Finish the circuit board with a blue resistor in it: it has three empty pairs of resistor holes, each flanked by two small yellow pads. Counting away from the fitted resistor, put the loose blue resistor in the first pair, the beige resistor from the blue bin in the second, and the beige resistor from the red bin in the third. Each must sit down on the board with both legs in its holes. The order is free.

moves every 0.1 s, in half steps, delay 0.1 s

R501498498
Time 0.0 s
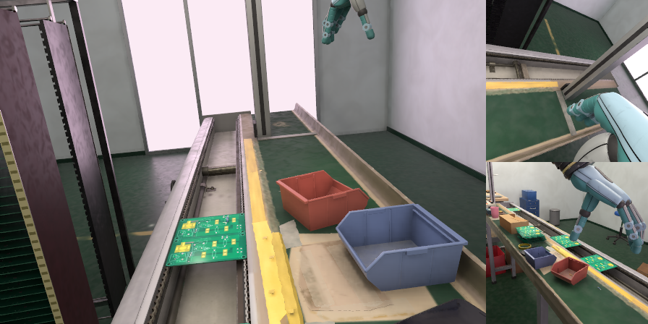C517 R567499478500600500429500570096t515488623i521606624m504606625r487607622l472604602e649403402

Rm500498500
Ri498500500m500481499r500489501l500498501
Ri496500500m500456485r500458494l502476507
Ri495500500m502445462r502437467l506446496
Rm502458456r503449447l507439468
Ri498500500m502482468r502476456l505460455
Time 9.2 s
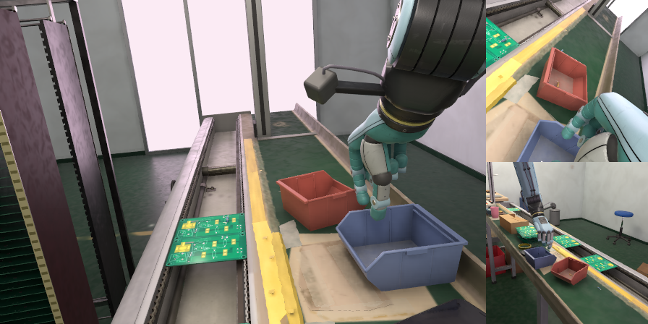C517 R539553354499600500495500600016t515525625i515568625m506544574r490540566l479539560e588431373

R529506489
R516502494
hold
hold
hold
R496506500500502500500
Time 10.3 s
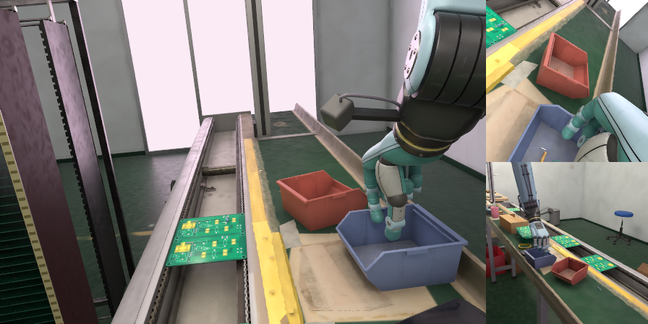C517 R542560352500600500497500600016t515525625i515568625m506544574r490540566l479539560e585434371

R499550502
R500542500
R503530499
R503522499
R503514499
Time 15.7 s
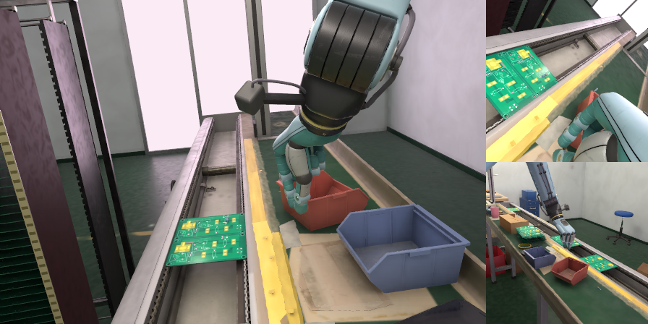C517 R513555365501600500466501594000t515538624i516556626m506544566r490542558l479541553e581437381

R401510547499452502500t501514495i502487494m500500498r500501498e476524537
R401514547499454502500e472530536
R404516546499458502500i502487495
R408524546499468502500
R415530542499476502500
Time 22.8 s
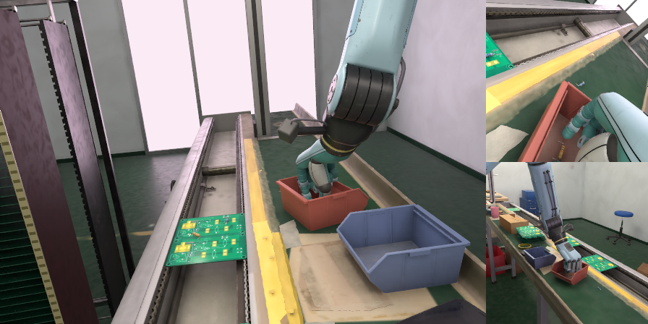C517 R528571396500600500468500595017t515524624i515569625m506543574r490540566l478539559e580436392

R503500499i500499500
R503498499t500504500i500496500
hold
Ri500495500
Rt500503500i500495500
Rt500503500i501495500
Ri501495500
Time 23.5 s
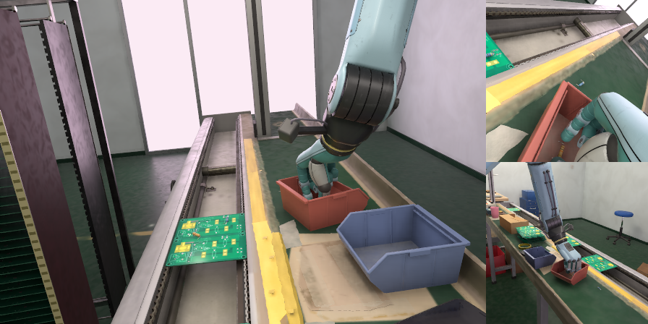C517 R528571396500600500468500595010t515529624i515564626m506543574r490540566l478539559e580436392

Rt500503500i501495500
Rt499503500i500495500
R501498498i500494500
Rt500503501i501494500
Rt500504501i501493500
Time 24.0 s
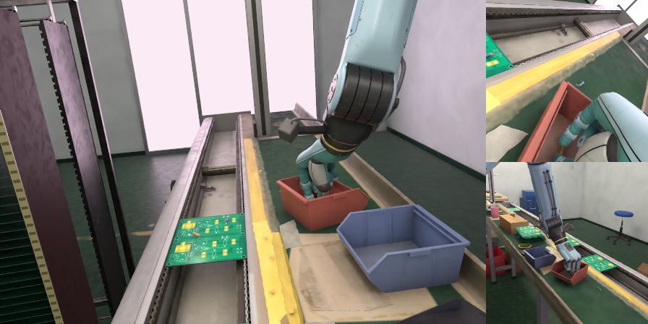C517 R528571396500600500468500595003t515533624i516558626m506543574r490540566l478539559e580436392

Rt501505500i501494499
R502498501t501503498i501496498
Rt501507497i501492497m500500498r500500498l501500498
Rt501508497i501491496m500500497r500500497
R502496501m500500497l501500497
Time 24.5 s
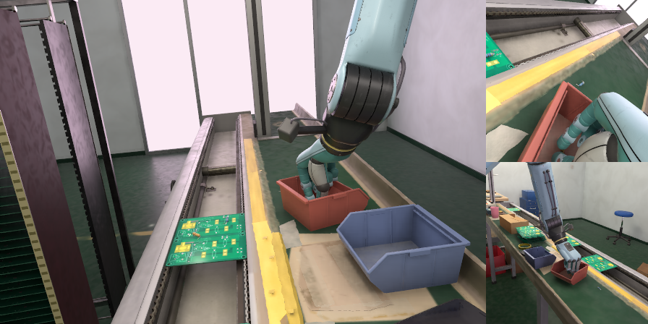C517 R528571396500600500468500595000t515535624i517553626m506543573r490540565l479539558e580436392

R502492501t500504499i501495498m500500497r500500497
R501488498m500500497r500500497l500500498
R501482498m500500497l500500498
R501474498m500500497r500501498l500501498
R502466501
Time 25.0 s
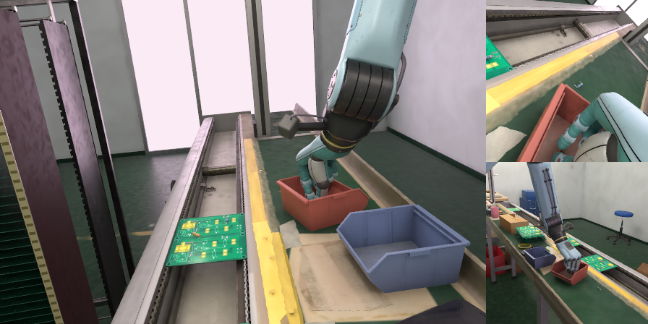C517 R528569396500600500468500595000t515534624i517553625m506544568r490540561l479539555e581435392

R502454501
R502444501r499501499
R502436501
R503440499
R501454498
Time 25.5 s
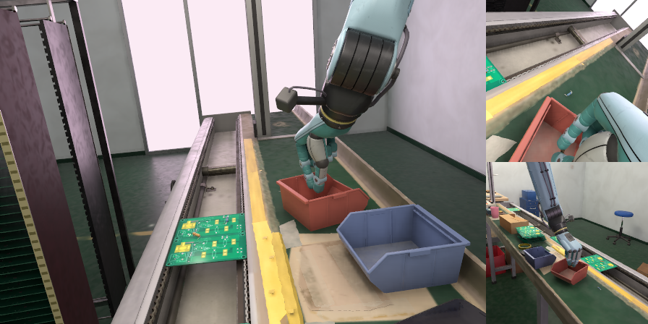C517 R528559397500600500468500595000t515534624i517553625m506544567r490542559l479540554e587430393

R501470498
hold
R502492501
hold
hold
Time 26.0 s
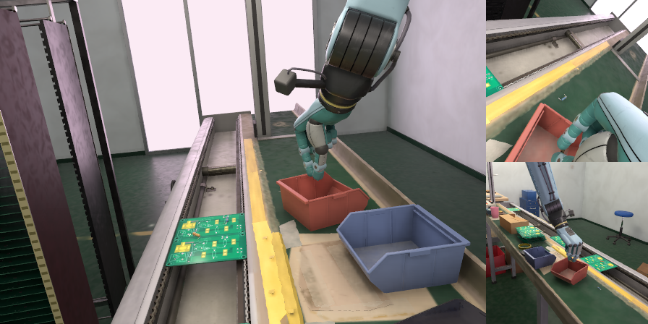C517 R528554396500600500468500595000t515534624i517553625m506544567r490542559l479540554e591426394

hold
R486494491
R467492485
R444490474500494500500
R425494467500486500500
R408500460500474500500e463534490
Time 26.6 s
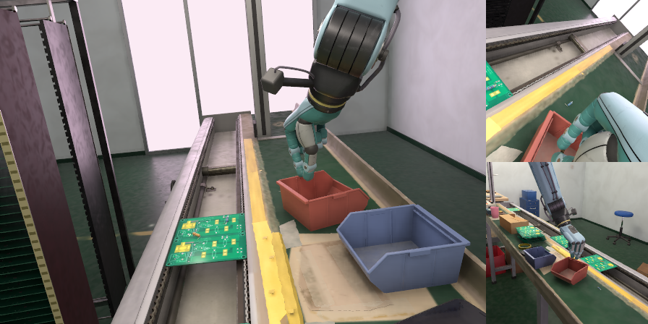C517 R521553394500600500466500594000t515534624i517553625m506544567r490542559l479540554e589428394

R397508457499466502500
R391514454499460502500t500506498i501494498m500501499r500500499l500500499
R389518453499458502500t500507498i501493498
R389520453499458502500t500508497i501492497m500501498r500501498l500501498
R391524454501460503500t501509497i502490496m500500498r500501498
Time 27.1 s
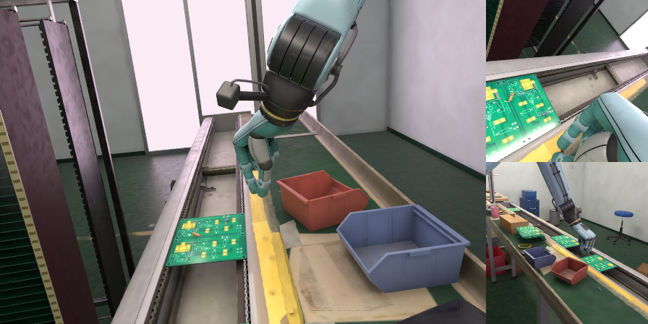C517 R499556384501600500444501583000t515534624i517553625m506545566r490542559l478541553e580437392

R398528458501468503500t501511497i502489496m500500498r500501498
R408534460499478502500t501512496i502488495m500500498l500500499
R418540467499488502500r500501499
R430544470
R446544475
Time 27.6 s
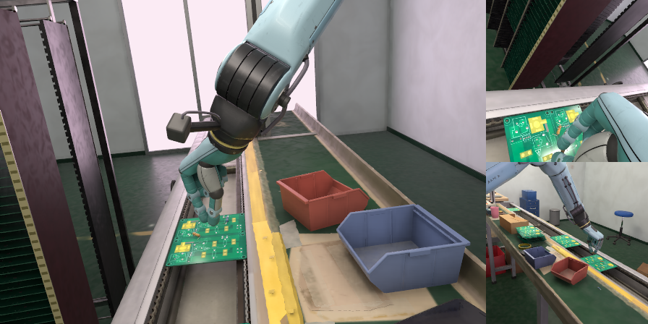C517 R479563376501600500429500571000t515534624i516553625m507545563r490543556l478541551e569451391

R462540482t501510497i502490496
R478532490t500506498i501494498e482536483
R489524495t500505499i501496499m500500501r500499501
R497516497m500500502l501500501
R500510500i501495498r500499502
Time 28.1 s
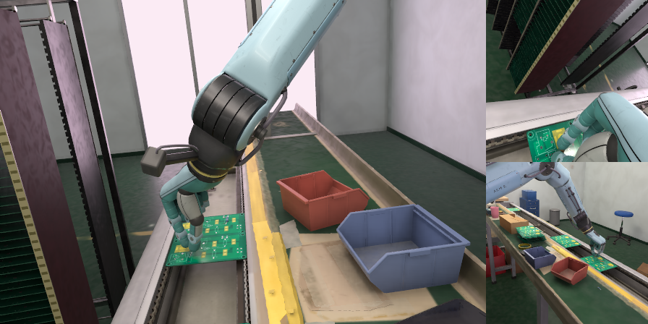C517 R472571373500600500429500571000t516535624i517553626m507545564r490543557l478541551e563461388

Rl501500502
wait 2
Rm500499501
Rt500501499i500500499m500499503r500499502l501499501
Rt500495500i499509500m500499505r500499505l500500502
Rt499491500i498515500m500500505l501498504
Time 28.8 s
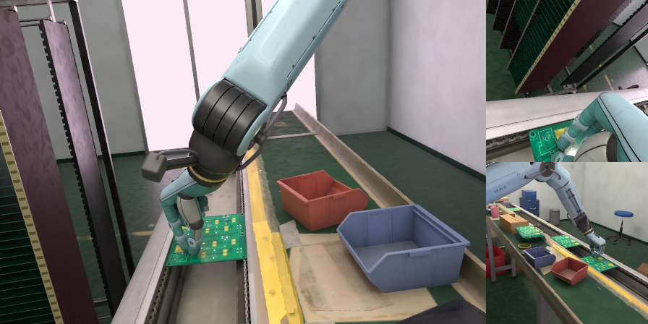C517 R472572373500600500429500571000t516534624i517553625m507544566r490542559l479541553e563462388

Rt499490501i498515501m500501504r500500504l501498504
Ri499509500m500500502r500500502
Rm500500502r500500502l500500502
hold
Rm500500502r500499501l500500501
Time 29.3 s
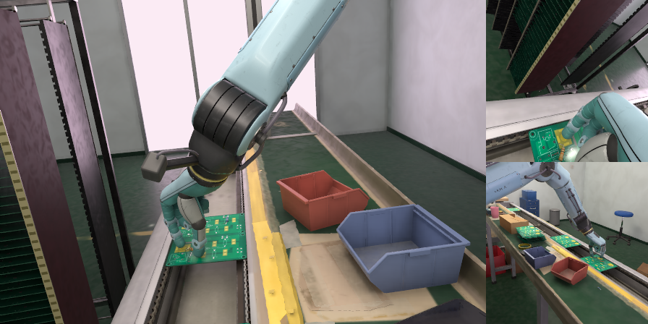C517 R472572373500600500429500571017t515524625i515569625m507544573r490541565l479539559e563462388

Rt501500499l500500501
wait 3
R503492499
R504484502
R506470505
R511456514
R522442528
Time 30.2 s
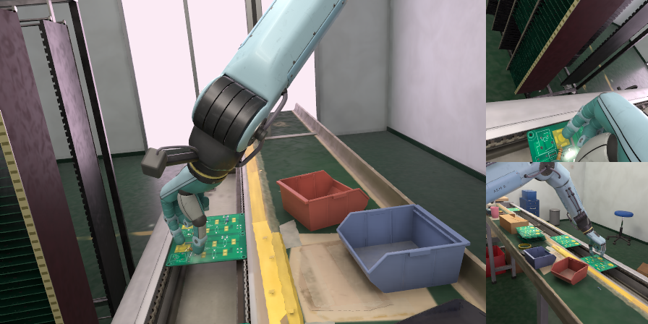C517 R472570373500600500429500571017t516524624i515569625m507544574r490540566l479539560e563461388

R535434543500502500500
R547436559500510500500
R555444567500518500500
R559460573501530498500i500499500
R560472576501538498500
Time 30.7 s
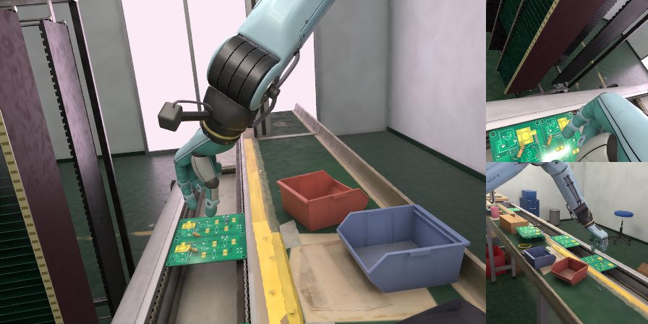C517 R479558382499600500432500574017t516524624i515569625m507544574r490540566l479539560e570449394

R560482576501544498500e523470513
R560486576500546500500e522472510
R560488576500546500500
R559488578500548500500
R560488576501548498500
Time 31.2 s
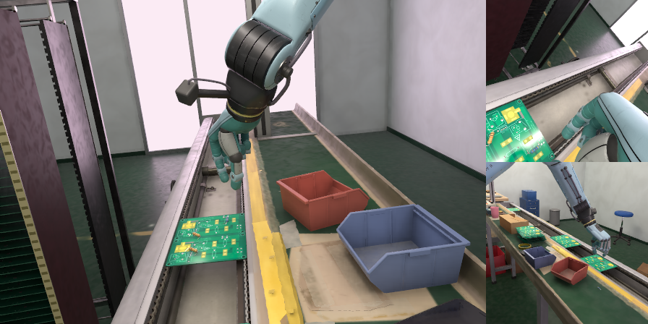C517 R491554398500600500458500591017t516524624i515569625m507544574r490540566l479539560e576442398

R560488574501548498500
R560488574501546498500
R560490576500546500500
R558494575500542500500
R557500572501538498500
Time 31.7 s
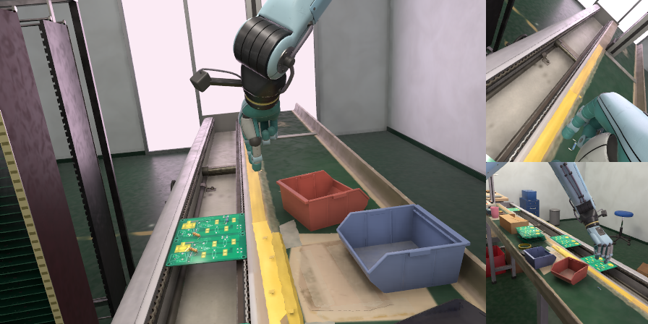C517 R503552415500600500491500600017t516524624i515569625m507544574r490540566l479539560e579438403

R553510566501528498500
R548520562501520498500e507498519
R541526550
R532524537
R520516523500502500500
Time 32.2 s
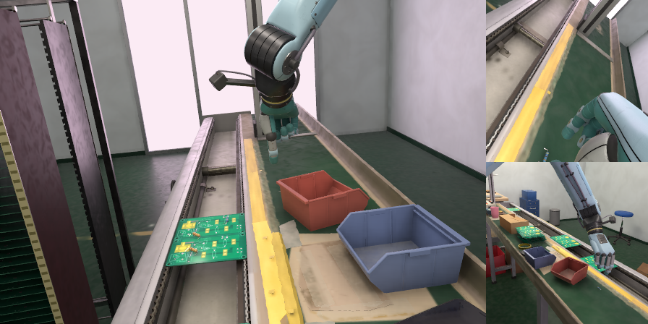C517 R513555429500600500511500599017t516524624i515569625m507544574r490540566l479539560e581437408

hold
hold
hold
hold
R500506496500496500500
R500514491500494500500
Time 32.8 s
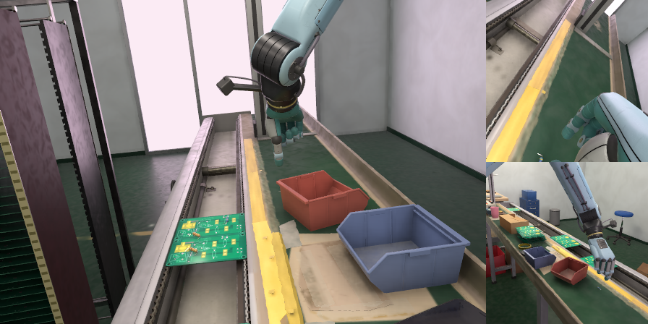C517 R516557432500600500512500599017t516524624i515569625m507544574r490540566l479539560e582437409

R499530488500494500500
R498540490502494501500
R499546493
R500546496
R501540498
